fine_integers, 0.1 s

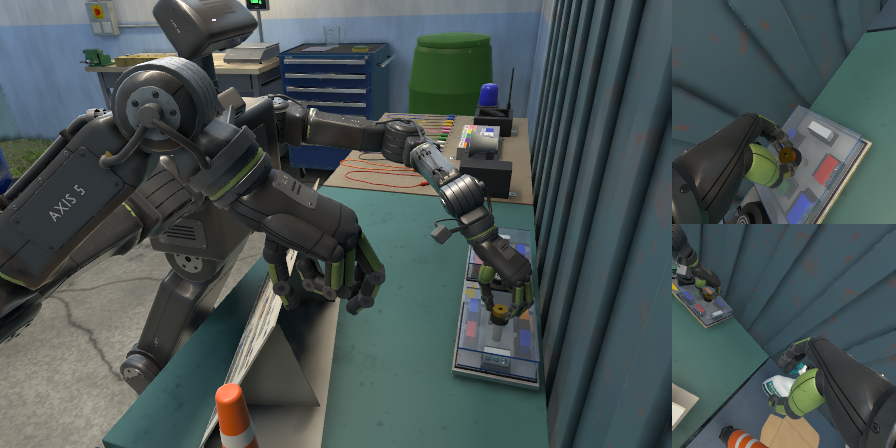R 403 -419 382, 0 0 -100, 97 26 0, 46, tips 15 16 124, 24 77 126, 6 77 125, -10 40 66, -21 39 59. L 593 -20 93, 0 0 -100, -92 40 0, 18, tips 17 -31 124, 24 -63 125, 6 -64 125, -10 -40 62, -21 -39 56. Base. Camera 543 -759 660, -30 83 -48, 95 31 -5
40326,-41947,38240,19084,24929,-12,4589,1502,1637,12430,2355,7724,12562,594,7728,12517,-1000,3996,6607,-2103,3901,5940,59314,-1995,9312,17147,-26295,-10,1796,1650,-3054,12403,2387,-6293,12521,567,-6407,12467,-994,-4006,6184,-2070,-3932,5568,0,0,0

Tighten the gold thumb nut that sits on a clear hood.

40330,-41947,38241,19078,24916,-10,4587,1507,1563,12433,2358,7735,12563,591,7725,12515,-1011,4034,6582,-2068,3903,5959,59436,-1972,9388,12444,-28814,-35,340,1650,-5354,11603,2184,-4989,12117,575,-5399,12064,-994,-4006,5884,-2003,-4005,5427,5,14,3
